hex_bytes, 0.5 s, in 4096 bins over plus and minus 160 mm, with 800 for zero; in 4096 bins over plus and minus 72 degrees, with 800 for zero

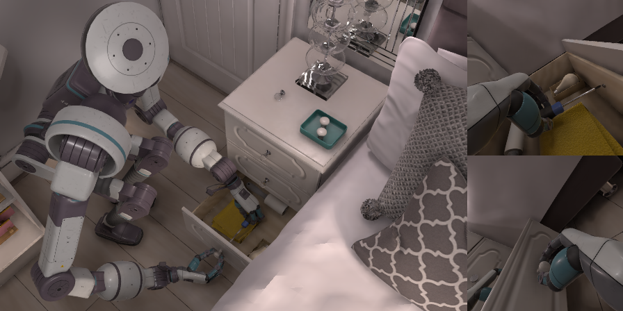R -122 1842 780, 65 0 76, 74 18 -64, 21, tips 22 38 153, 33 80 155, 9 79 154. L 21 1826 942, 13 98 -11, -77 17 61, 25, tips 22 -34 153, 33 -78 154, 9 -80 154. Base. Camera 2018, -2 82 57, 100 3 0

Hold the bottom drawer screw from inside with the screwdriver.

800800800800800800F2E80080080080080080080080080083D810805800800800EA47F2802802800800800800800800800800800
